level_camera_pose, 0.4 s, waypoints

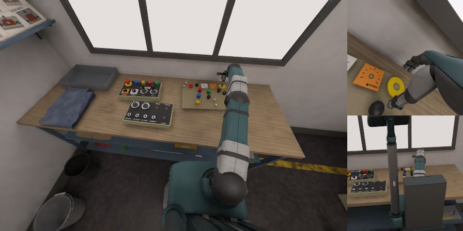R 421 656 809, 1 100 4, 31 -5 95, 84, tips 15 -3 124, 24 96 126, 6 96 125. Base. Camera 747, 0 82 57, 100 0 0
R605664452501600504531495595084t500500500i500500500m500500500 B500500500

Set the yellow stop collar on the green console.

R610668454503599510533490594084i500501500
